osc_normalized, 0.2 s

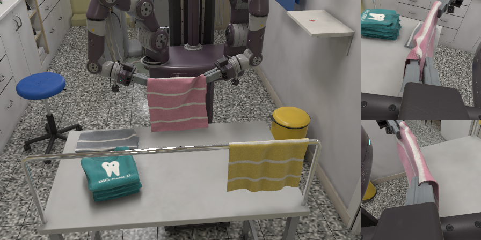R 267 -216 1040, 21 93 -30, 98 -20 6, 2. L 265 -1 1040, 19 -93 -30, -98 -19 -6, 10. Base. Camera 1493 -202 1696, -82 7 -57, 9 100 -1

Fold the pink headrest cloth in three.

[0.121, 0.001, -0.064, 0.000, 0.000, 0.000, 1.00, 0.121, -0.002, -0.066, 0.000, 0.000, 0.000, 0.90, 0.000, 0.000, 0.000]
